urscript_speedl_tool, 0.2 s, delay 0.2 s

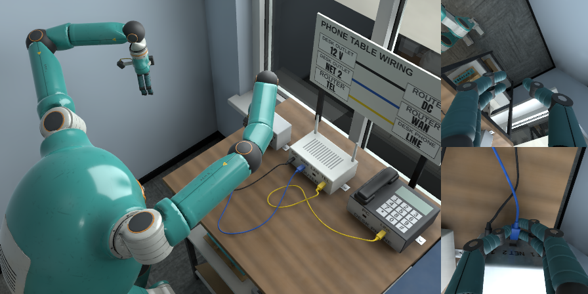R 50 1126 1019, -13 99 -4, -76 -8 65, 7, tips 0 -12 145, 12 12 147, -12 12 147. L -332 1041 1201, 1 100 -1, -7 1 100, 28, tips 0 23 146, 12 -22 147, -12 -22 146. Base. Camera 1175, -5 76 65, 100 7 0

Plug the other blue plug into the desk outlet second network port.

speedl(in_tool([0.004, 0.007, -0.001, 0.00, 0.00, 0.00]), a=5) # right
rq_move(255) # right
set_thumb([0.000, 0.000, 0.000]) # right
set_index([0.000, 0.000, 0.000]) # right
set_middle([0.000, 0.000, 0.000]) # right
speedl(in_tool([0.000, 0.000, 0.000, 0.00, 0.00, 0.00]), a=5) # left
rq_move(199) # left
set_thumb([0.000, 0.000, 0.000]) # left
set_index([0.000, 0.000, 0.000]) # left
set_middle([0.000, 0.000, 0.000]) # left
set_base([0.000, 0.000, 0.00])
